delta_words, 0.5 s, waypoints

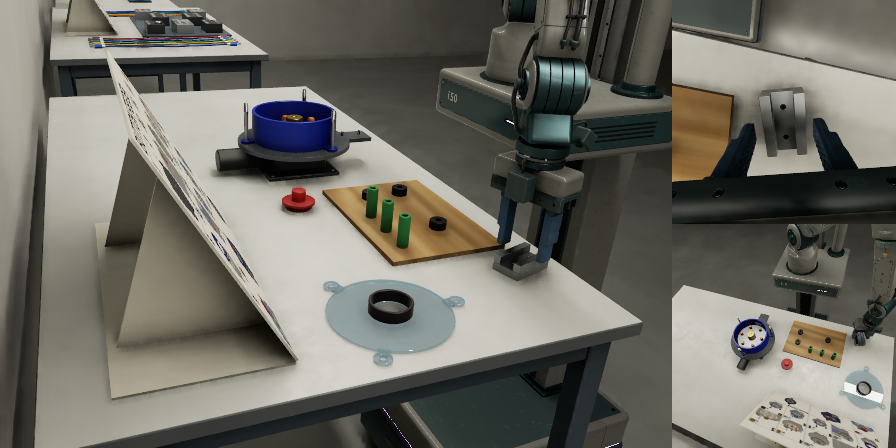R 282 392 801, 0 100 1, 62 0 -78, 56. Base. Camera 431, 2 42 91, 100 -4 0

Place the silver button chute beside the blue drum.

R down 21 tipleft 1 B500500501
